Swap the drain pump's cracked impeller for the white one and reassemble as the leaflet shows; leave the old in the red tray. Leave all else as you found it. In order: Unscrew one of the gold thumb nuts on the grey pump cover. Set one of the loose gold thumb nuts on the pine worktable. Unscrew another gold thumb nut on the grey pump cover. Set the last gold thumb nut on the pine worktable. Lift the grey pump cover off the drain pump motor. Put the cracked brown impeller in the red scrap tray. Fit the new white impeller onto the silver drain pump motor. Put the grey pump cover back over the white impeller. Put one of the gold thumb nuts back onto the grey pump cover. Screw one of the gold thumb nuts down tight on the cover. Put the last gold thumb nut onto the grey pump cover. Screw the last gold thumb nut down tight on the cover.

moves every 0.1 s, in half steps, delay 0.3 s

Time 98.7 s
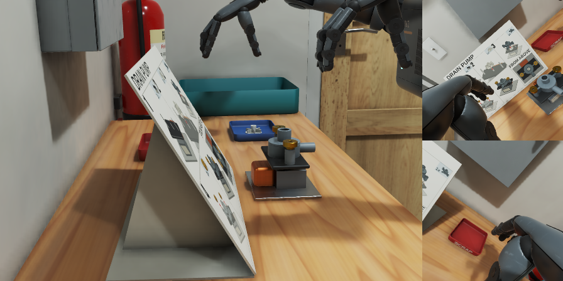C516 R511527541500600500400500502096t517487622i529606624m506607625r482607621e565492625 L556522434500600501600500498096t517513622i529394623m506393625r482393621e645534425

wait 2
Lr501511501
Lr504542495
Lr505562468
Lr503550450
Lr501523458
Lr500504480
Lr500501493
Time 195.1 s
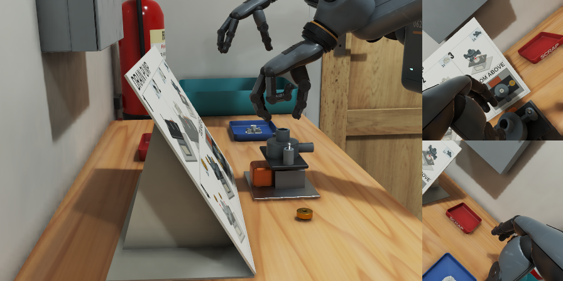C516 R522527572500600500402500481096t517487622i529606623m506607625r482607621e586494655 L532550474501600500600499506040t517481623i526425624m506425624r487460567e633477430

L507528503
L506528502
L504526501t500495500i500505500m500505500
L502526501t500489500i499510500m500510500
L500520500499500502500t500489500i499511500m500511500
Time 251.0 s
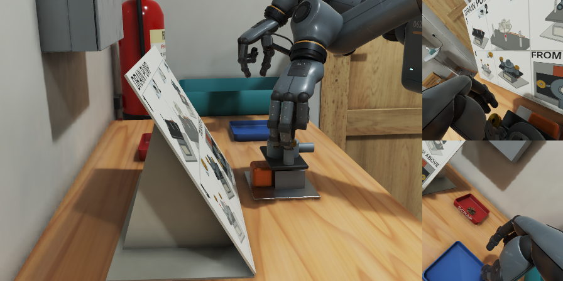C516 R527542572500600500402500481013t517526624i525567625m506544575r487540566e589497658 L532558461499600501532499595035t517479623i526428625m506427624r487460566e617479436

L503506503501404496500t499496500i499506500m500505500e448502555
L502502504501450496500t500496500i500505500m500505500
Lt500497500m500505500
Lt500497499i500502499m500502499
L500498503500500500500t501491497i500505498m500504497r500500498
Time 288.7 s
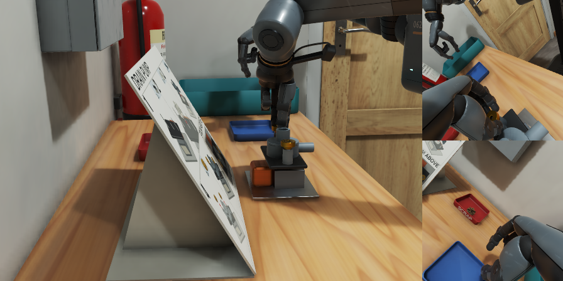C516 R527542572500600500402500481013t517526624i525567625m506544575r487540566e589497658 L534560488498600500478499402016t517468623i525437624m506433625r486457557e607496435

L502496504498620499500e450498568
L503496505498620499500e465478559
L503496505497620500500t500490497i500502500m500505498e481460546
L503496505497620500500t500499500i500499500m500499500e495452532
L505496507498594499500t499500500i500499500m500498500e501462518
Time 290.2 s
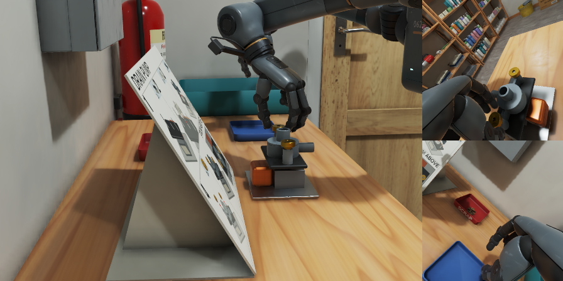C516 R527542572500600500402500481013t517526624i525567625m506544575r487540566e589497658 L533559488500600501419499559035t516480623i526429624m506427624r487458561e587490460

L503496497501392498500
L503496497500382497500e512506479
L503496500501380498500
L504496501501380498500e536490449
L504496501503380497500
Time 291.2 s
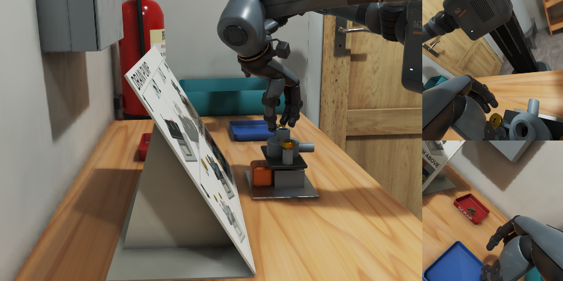C516 R527542572500600500402500481013t517526624i525567625m506544575r487540566e589497658 L534558488500600499441499419036t517480623i526428625m506427624r487460567e598490446

L499500504500394500500e573456480
L498500506502414501500
L498500506502430501500
L500500503500436503500e526450516
L500500500500440503500
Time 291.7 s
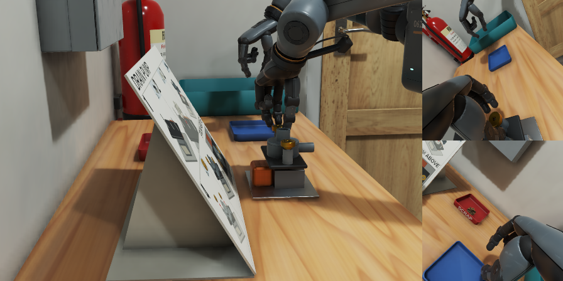C516 R527542572500600500402500481013t517526624i525567625m506544575r487540566e589497658 L534558488501600499542499409036t517480623i526428625m506427624r487460567e619483433

L500498503500444503500e513470513
L500500503500446500500e509506492
L499502502500444500500e504530480
L497502497502436501500e498542477
L498500499502416501500e481530492
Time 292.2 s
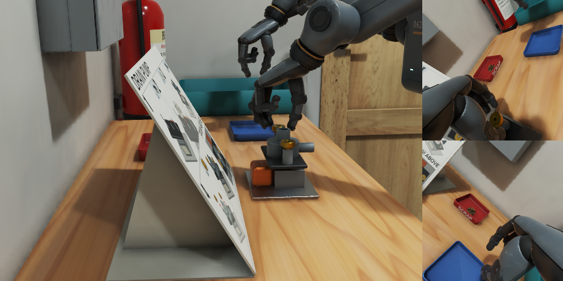C516 R527542572500600500402500481013t517526624i525567625m506544575r487540566e589498658 L533558489501600500586499449036t517480623i526428625m506427624r487460567e625472436

L497498500500396500500
L496498505500384500500
L496500505500382500500
R499500502 L496502505498380499500e410480576
R501500498 L499502502500380497500
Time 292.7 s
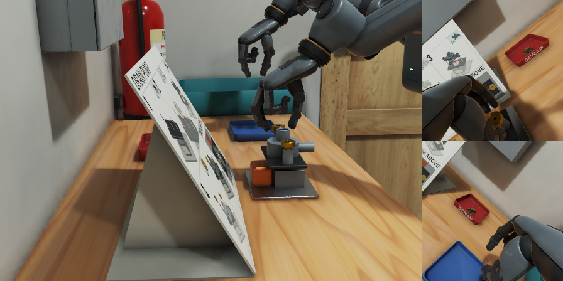C516 R527542572500600500402500481013t517526624i525567625m506544575r487540566e589497658 L533558489501600501599499517036t517480623i526428625m506427624r487460567e621478434

L500502500500380497500e425492583
L503504500498380496500t500497500i500503500m500503500e433498582
L504508498499380494500t500492500i500505500m500504500
L503508500501392496500t500490500i500505500m500498501e457506568
L502504501501436498500t500496500i500505500e478494549
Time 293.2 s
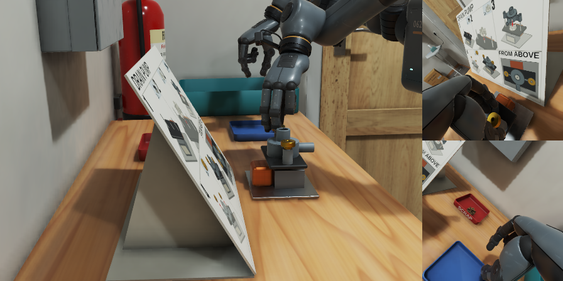C516 R527542572500600500402500481013t517526624i525567625m506544575r487540566e589497658 L531558489499600501529499596035t517480623i526428625m506429624r487460567e600475452

L500498503500478500500t500497500i500505500m500498500
Lt501500500i500501500m500502500
R500498500 Lt501494498i500504498m500506498r500500498
R499500502 L500500503500512500500t501487496i499507497m500508497r500500497
L499500504500554500500t501489497m500506498r500500497
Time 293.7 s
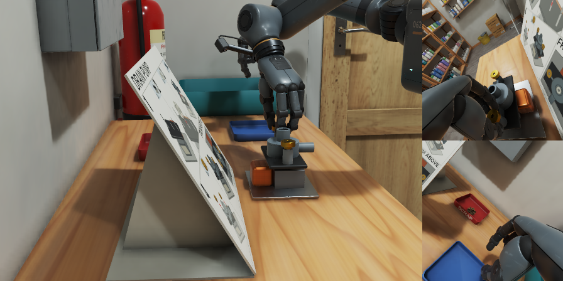C516 R527542572500600500402500481013t517526624i525567625m506544575r487540566e589498658 L532559489500600500457500590024t517471623i525433625m506429625r487460567e591476466

L499498504499598502500t501493499i500506499m500503500r500500497e537474461
R503498500 L499496502500616503500t501492498i499507499m500504499r500500497
L499496502500620503500t501490497m500506498r500500497e563480432
L497498500500618503500t501488496i499508498m500506498r500500497
L497498500500618503500t502485495m500507497e578504419
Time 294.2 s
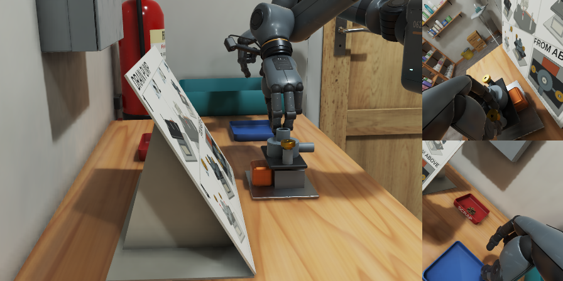C516 R527542572500600500402500481013t517526624i525567625m506544575r487540566e589497658 L532560489501600500494500600018t517468623i525434624m506433624r487459563e594474462

L500498500500618503500r500499497
L500498500500618503500t503482494i500506498m500508497e582522427
L500498497500612500500
R498502499 L499498494500606500500t501483495r500499499
L498498496502588501500e537502483
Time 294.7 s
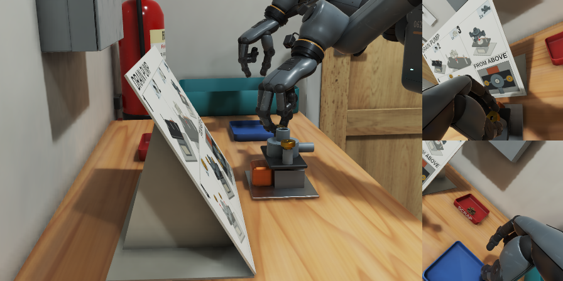C516 R527542572500600500402500481013t517526624i525567625m506544575r487540566e589497659 L533560490501600500587499550017t517469623i525437624m506434624r487459559e613473442

L498498496502570501500
L497498497502560501500
L497498497502558501500e497514495
L497498497501558498500e491540482
L498498496501562498500e485558477
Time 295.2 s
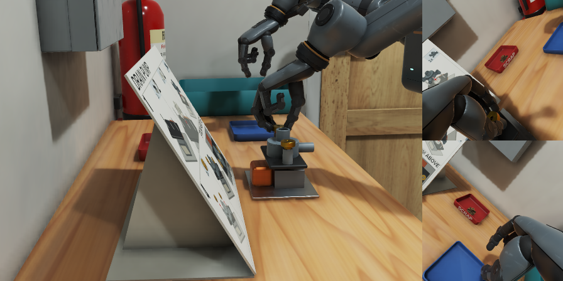C516 R527542572500600500402500481013t517526624i525567625m506544575r487540566e589498658 L534560490501600499593499464016t518469623i525438624m506434623r486458557e625475434

L498496496501566498500e480562481
L498496496501570498500e468562489
L498496499501586498500
L498496499503602500500
L498496499504612498500
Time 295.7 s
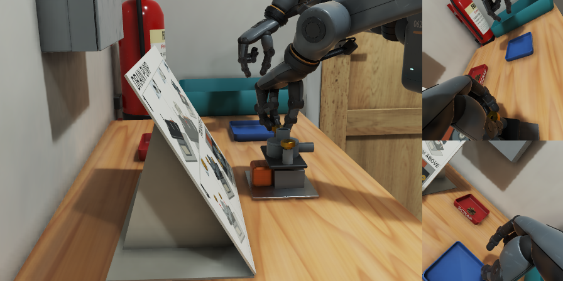C516 R527542572500600500402500481013t517526624i525567625m506544575r487540566e589497658 L534560489500600499559499419016t518468623i525437624m506434624r486458557e623485430

L498496499503618497500e406536555
L499496502501620498500
R502498501 L500496503501620498500e416516576
L500498503501620498500e426506579
L502498504498620499500
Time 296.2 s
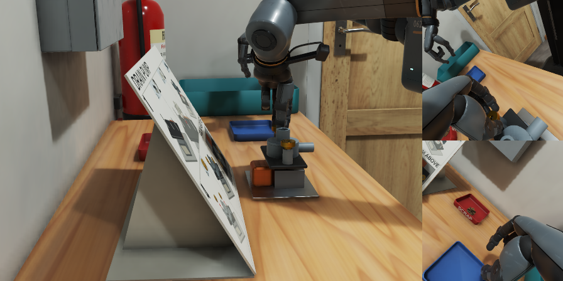C516 R527542572500600500402500481013t517526624i525567625m506544575r487540566e589497658 L533560488499600500470499405016t518467623i525437624m506433624r486458557e605498437

L502498507498620499500e455484569
L502498507498620499500t500487496i500505499m500508498e471458561
L503498505498620499500t500494499i500501500m500502500e485450547
L503498505498616499500t500499500i500499500m500499500e497464523
L505498504498576499500t500500499i500498500m500498500
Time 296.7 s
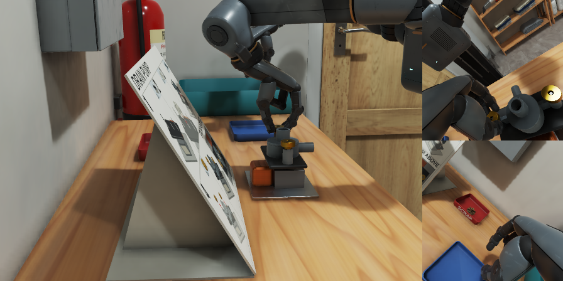C516 R527542572500600500402500481013t517526624i525567625m506544575r487540566e589497658 L532560487499600501401499484016t518468623i525438624m506434624r486458557e588499455

L506498502498530499500t499500499i500498500m500497500
Lt499500499i500497500m500496500
Lt499504500i501495500m500494500r500500501
Lt498507500i501494500r500501505
Lt498507500i500495501m500498501r500501505
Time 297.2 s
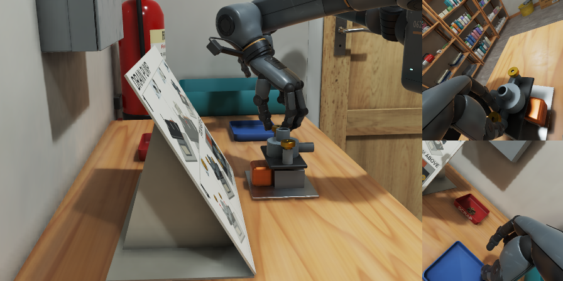C516 R527542572500600500402500481013t517526624i525567625m506544575r487540566e589498658 L532559488500600501420499559022t519472623i525436624m506432624r486458557e587491460

Lt499504500r500501505
Lt500501500i500498500m500501500r500501505
L500500500500494500500r500501504
L500498500500454500500i500499500
L503496500501410498500r500500501e496508502
